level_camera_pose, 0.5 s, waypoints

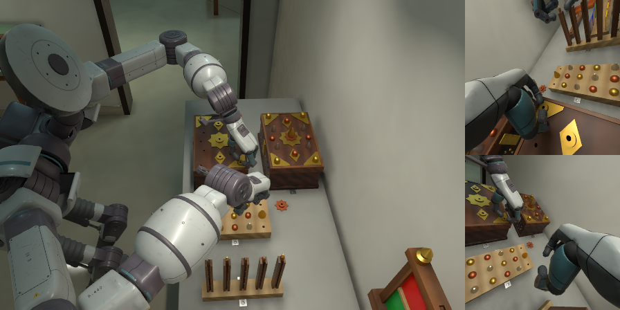R 73 889 599, 0 100 0, 73 0 68, 13, tips 24 34 133, 26 82 135, 9 54 93. L 57 992 856, 0 100 0, -77 0 63, 7, tips 25 -38 134, 29 -73 136, 9 -56 78. Base. Camera 1130, 2 74 67, 100 -2 0
R518722400500600500573500568013t500500500i500500500m500500500 L514748464500600500423500563007t500500500i500500500m500500500 B500500500

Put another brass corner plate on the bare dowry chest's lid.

Rt501500500 L515745465500600500421500561009t500501500i500499500
